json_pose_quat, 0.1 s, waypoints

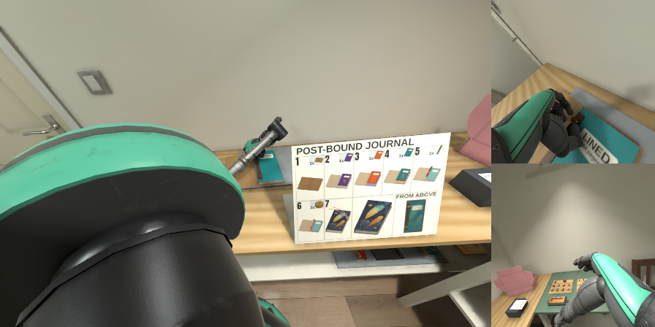R 379 -427 568, 67 43 -60, 67 -71 24, 96, tips 15 -12 123, 21 106 124, 4 106 125, -13 107 122, -28 104 102. L 426 607 27, 8 14 -99, 60 -79 -6, 10, tips 18 -29 107, 18 -64 108, 6 -43 74, -10 -40 66, -22 -39 60. Base. Head 58 38. Camera 88 73 532, 36 67 -65, 84 -53 -8
{"right": {"position": [0.379, -0.427, 0.568], "rotation": [0.060, -0.810, -0.379, -0.444], "gripper": 0.096, "thumb": [0.015, -0.012, 0.123], "index": [0.021, 0.106, 0.124], "middle": [0.004, 0.106, 0.125], "ring": [-0.013, 0.107, 0.122], "little": [-0.028, 0.104, 0.102]}, "left": {"position": [0.426, 0.607, 0.027], "rotation": [0.052, -0.945, -0.316, -0.060], "gripper": 0.010, "thumb": [0.018, -0.029, 0.107], "index": [0.018, -0.064, 0.108], "middle": [0.006, -0.043, 0.074], "ring": [-0.010, -0.040, 0.066], "little": [-0.022, -0.039, 0.060]}, "base": [0.000, 0.000, 0.000], "head": [1.011, 0.663]}

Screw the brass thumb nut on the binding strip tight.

{"right": {"position": [0.379, -0.427, 0.569], "rotation": [0.058, -0.810, -0.378, -0.444]}, "left": {"position": [0.427, 0.607, 0.027], "rotation": [0.052, -0.946, -0.315, -0.059], "gripper": 0.007, "thumb": [0.017, -0.029, 0.107], "index": [0.019, -0.059, 0.108], "ring": [-0.010, -0.040, 0.065], "little": [-0.021, -0.039, 0.060]}, "base": [-0.001, 0.000, 0.001], "head": [1.009, 0.662]}
